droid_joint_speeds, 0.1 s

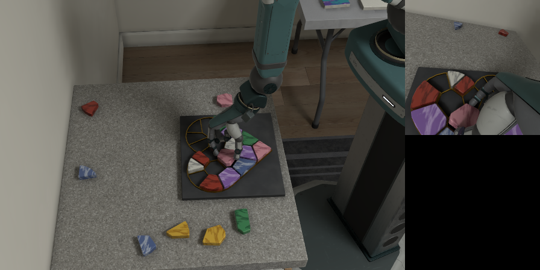R joints 12 47 133 -26 47, 466 -53 40, 8 43 -90, 62 -73 -29, 28, tips 15 16 124, 15 74 125, 7 44 63. Torso joints 787. Base. Camera 830 651 1063, -25 -59 -77, -92 39 0

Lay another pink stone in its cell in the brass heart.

[0.00, -0.19, 0.07, 0.13, 0.00, 0.62, 0.000, -0.028, 0.000, 0.000, 0.039, -0.001, 0.000, 0.006, 0.052, 0.000, 0.000, 0.000, 0.00]
